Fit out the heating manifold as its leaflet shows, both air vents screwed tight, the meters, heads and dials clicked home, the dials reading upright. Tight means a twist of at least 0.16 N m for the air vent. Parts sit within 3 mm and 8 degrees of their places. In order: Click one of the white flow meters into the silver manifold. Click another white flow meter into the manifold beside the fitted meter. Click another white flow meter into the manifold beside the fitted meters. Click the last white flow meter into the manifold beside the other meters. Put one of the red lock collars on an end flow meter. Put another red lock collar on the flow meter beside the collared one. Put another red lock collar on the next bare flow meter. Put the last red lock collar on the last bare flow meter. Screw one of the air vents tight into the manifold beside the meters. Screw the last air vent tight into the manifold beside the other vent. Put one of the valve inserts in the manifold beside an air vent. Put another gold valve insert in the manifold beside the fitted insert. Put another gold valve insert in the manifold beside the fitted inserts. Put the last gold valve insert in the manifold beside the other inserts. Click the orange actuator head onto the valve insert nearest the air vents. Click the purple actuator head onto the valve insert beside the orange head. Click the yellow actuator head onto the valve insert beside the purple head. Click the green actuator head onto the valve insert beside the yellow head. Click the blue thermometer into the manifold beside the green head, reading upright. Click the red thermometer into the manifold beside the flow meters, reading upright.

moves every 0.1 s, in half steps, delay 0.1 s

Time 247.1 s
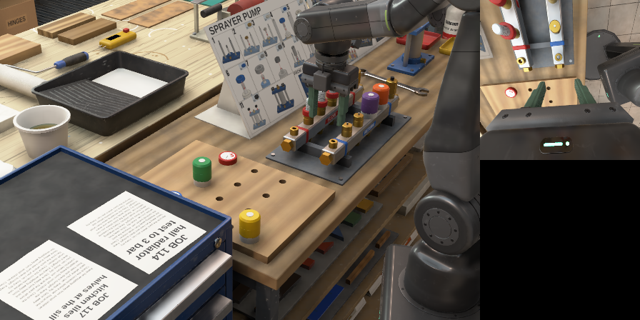C532 R547672569501600501582500442058e594571501

R440512410
R439512412
R438512411
R438512411
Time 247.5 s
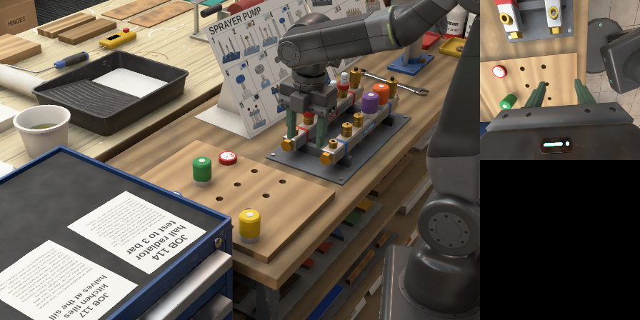C532 R534675550501600501582500442058e595570498

R438512409
R438512409
R439514412
R439516412
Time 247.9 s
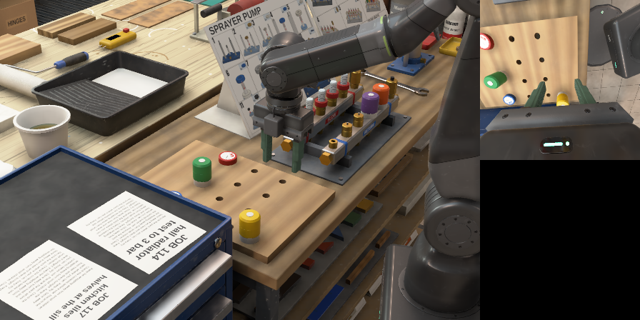C532 R522677533501600501582500442058e592571497

R443520418
R450528429
R464534450
R480536474
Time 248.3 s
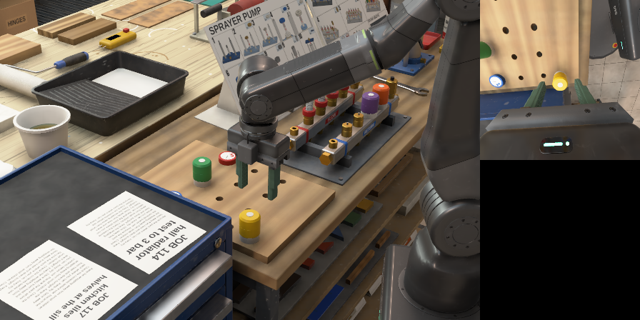C532 R509682513501600501582500442058e583572495

R494528493
R500518500
R502508501
hold
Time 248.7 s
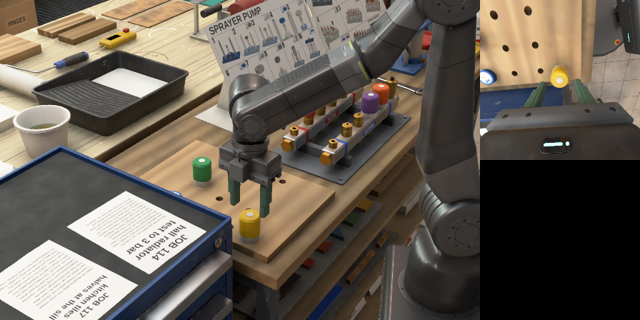C532 R506688510501600500582500442058e578573494

hold
R500502500
R500514500499500502500
R502530501
R503544503
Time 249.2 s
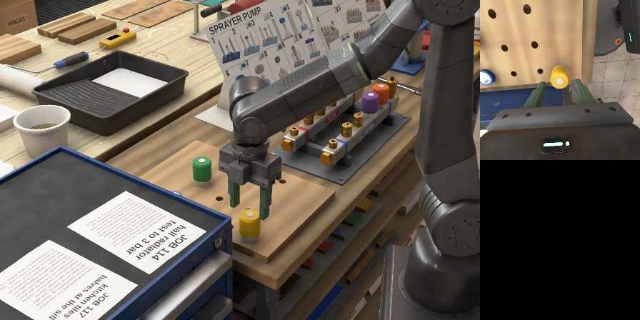C532 R506690510500600500582500442058e577573494

R503550503
R502538501
R502522501500500500474
R502508501
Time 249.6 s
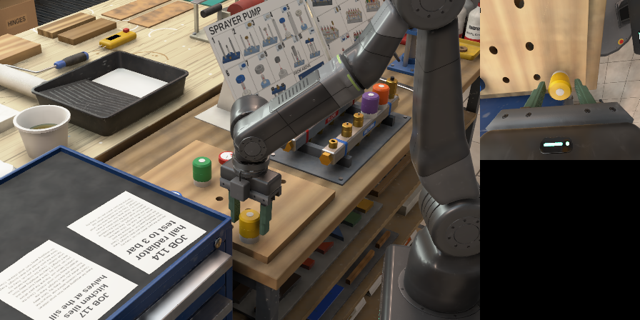C532 R506699510500600500582500442058e570575495

hold
hold
hold
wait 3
R502482501
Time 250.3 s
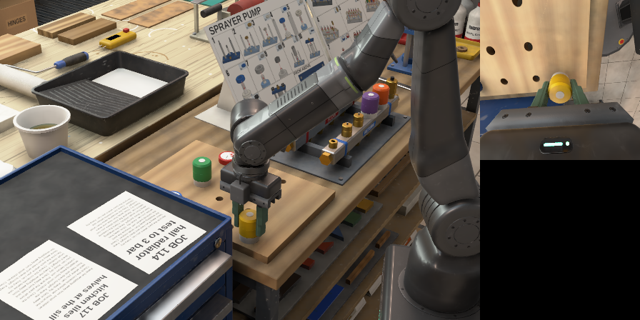C532 R506700510500600500582500442041e569575495

R502464501
R506438507
R515422517
R533430544
